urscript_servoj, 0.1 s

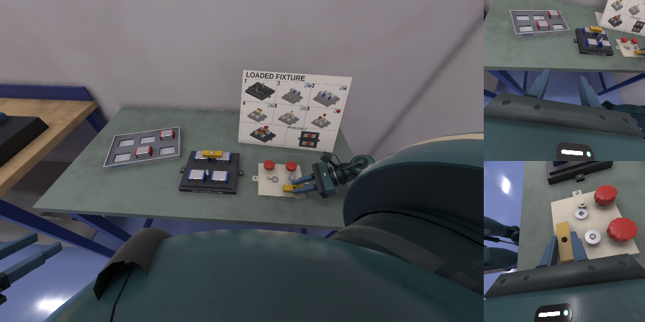R joints -24 25 33 103 -95 86 -83, 309 -352 36, 40 69 -61, 87 -50 1, 25. L joints -37 49 32 136 -96 53 -30, 359 278 201, 61 -56 -56, -67 -74 0, 54. Torso joints 485. Base. Head -26 50. Camera 99 -34 569, 58 -28 -76, -44 -90 0
servoj([-0.4171, 0.4290, 0.5784, 1.8039, -1.6589, 1.5069, -1.4491]) # right
rq_move(197) # right
servoj([-0.6418, 0.8594, 0.5527, 2.3719, -1.6752, 0.9273, -0.5156]) # left
rq_move(130) # left
set_torso([0.485])
set_base([0.000, 0.000, 0.0000])
set_head([-0.4570, 0.8692])

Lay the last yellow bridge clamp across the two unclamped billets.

servoj([-0.3875, 0.4264, 0.5583, 1.8936, -1.6836, 1.5138, -1.3403]) # right
rq_move(225) # right
servoj([-0.6409, 0.8604, 0.5534, 2.3711, -1.6736, 0.9280, -0.5153]) # left
set_base([0.000, 0.000, -0.0002])
set_head([-0.4560, 0.8688])
